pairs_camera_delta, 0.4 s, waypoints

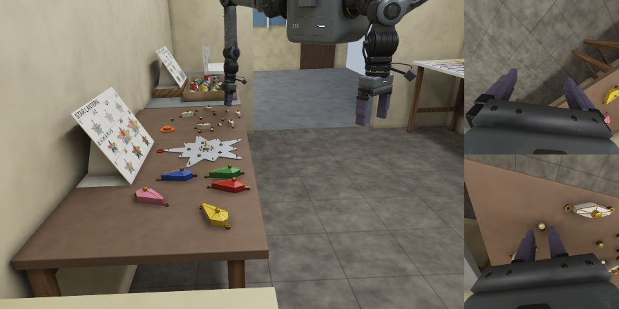R -25 -297 1968, -9 94 34, 40 34 -85, 28. L 409 -109 989, 3 92 39, -81 25 -53, 94. Base. Camera 545, -4 -92 -39

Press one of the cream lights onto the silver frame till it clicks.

R: position x=+0 y=+15 z=+6 rotation rx=-0.2 ry=-4.9 rz=-2.0 | L: position x=+0 y=+0 z=+0 | base forward=+0 left=+0 turn_left=+0.0
